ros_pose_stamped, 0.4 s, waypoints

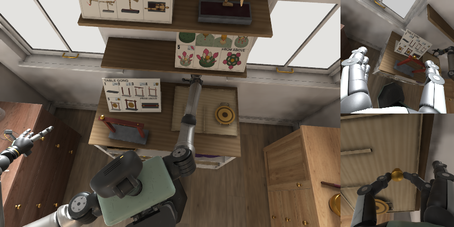R 597 -608 120, 1 0 -100, 86 -51 1, 22, tips 0 -21 144, 23 82 143, 0 19 146, -23 85 142. L 522 363 505, 64 -51 -58, -31 -86 42, 126, tips 0 76 145, 23 -74 147, 0 -74 147, -23 -74 147. Base. Camera -47 -120 1479, 36 -16 -92, -42 -91 0
right_pose: {position: {x: 0.5965, y: -0.6083, z: 0.1204}, orientation: {x: 0.869, y: 0.495, z: 0.005, w: 0.003}}
right_gripper: {position: 0.0224}
right_thumb: {thumb_x: 0.0000, thumb_y: -0.0207, thumb_z: 0.1443}
right_index: {index_x: 0.0230, index_y: 0.0822, index_z: 0.1432}
right_middle: {middle_x: 0.0000, middle_y: 0.0194, middle_z: 0.1458}
right_ring: {ring_x: -0.0230, ring_y: 0.0855, ring_z: 0.1418}
left_pose: {position: {x: 0.5220, y: 0.3631, z: 0.5051}, orientation: {x: 0.886, y: -0.063, z: 0.378, w: 0.261}}
left_gripper: {position: 0.1261}
left_thumb: {thumb_x: 0.0000, thumb_y: 0.0757, thumb_z: 0.1449}
left_index: {index_x: 0.0230, index_y: -0.0740, index_z: 0.1466}
left_middle: {middle_x: 0.0000, middle_y: -0.0740, middle_z: 0.1466}
left_ring: {ring_x: -0.0230, ring_y: -0.0740, ring_z: 0.1466}
base: {forward: 0.0000, left: 0.0000, turn_left: 0.000}

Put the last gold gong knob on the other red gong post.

right_pose: {position: {x: 0.5962, y: -0.6086, z: 0.1231}, orientation: {x: 0.869, y: 0.495, z: 0.003, w: -0.001}}
right_gripper: {position: 0.0080}
right_thumb: {thumb_x: 0.0000, thumb_y: -0.0052, thumb_z: 0.1384}
right_index: {index_x: 0.0230, index_y: 0.0789, index_z: 0.1449}
right_middle: {middle_x: 0.0000, middle_y: -0.0022, middle_z: 0.1370}
right_ring: {ring_x: -0.0230, ring_y: 0.0798, ring_z: 0.1445}
left_pose: {position: {x: 0.5219, y: 0.3636, z: 0.5049}, orientation: {x: 0.886, y: -0.063, z: 0.378, w: 0.262}}
left_index: {index_x: 0.0230, index_y: -0.0741, index_z: 0.1465}
left_middle: {middle_x: 0.0000, middle_y: -0.0741, middle_z: 0.1465}
left_ring: {ring_x: -0.0230, ring_y: -0.0741, ring_z: 0.1465}
base: {forward: 0.0004, left: 0.0006, turn_left: 0.000}
